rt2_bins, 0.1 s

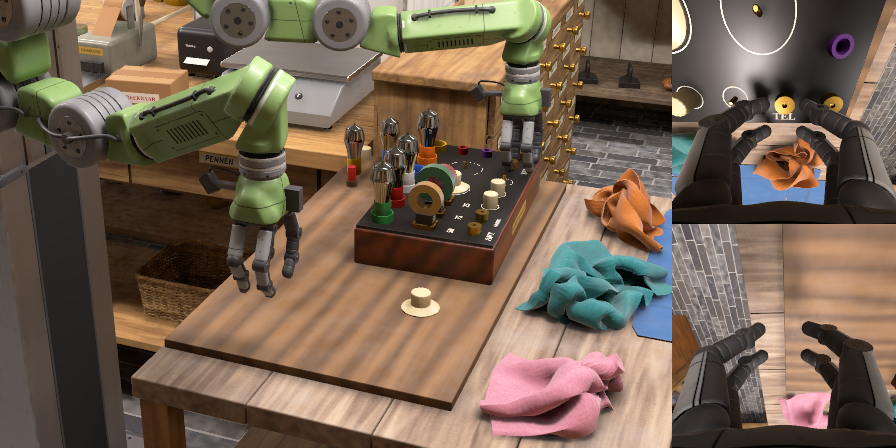R 472 -269 151, 0 0 -100, 0 100 0, 40, tips 18 -28 146, 18 28 146, -18 28 146, -18 -28 146. L 675 370 106, 7 0 -100, -1 100 0, 32, tips 18 24 146, 18 -24 146, -18 -23 146, -18 23 146. Base. Camera 1027 -1399 821, -34 84 -43, 93 37 0

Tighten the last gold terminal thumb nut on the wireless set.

0 128 128 128 128 128 128 174 128 128 128 128 128 128 128 128 128 128 128 128 128 130 127 128 128 149 196 128 127 128 128 129 128 128 130 127 128 127 128 128 128 128
